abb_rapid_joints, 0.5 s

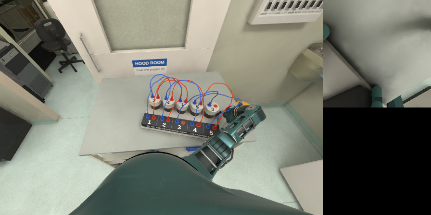R joints 62 44 57 36 -85 109, 395 -472 880, 0 -3 -100, -99 -17 1, 141, tips 0 -78 155, 73 42 152, -65 38 155. Torso joints 685. Base. Head -8 54. Camera 97 -27 1571, 58 -7 -81, -14 -99 -1
MoveAbsJ [61.8,44.4,56.5,36.2,-85.4,109.4], vmax, fine, tool0;
g_MoveTo 141.4;
Set_thumb [0.0,-77.6,154.5];
Set_index [72.6,41.9,152.0];
Set_middle [-65.4,37.8,155.4];
Set_torso [685.2];
Set_base [0.0,0.0,0.0];
Set_head [-8.2,54.4];

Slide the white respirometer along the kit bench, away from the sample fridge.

MoveAbsJ [60.5,39.5,67.9,35.3,-89.0,113.6], vmax, fine, tool0;
g_MoveTo 147.8;
Set_thumb [0.0,-89.2,148.9];
Set_index [71.6,40.9,152.0];
Set_middle [-78.1,45.0,148.6];
Set_base [0.3,0.0,0.1];
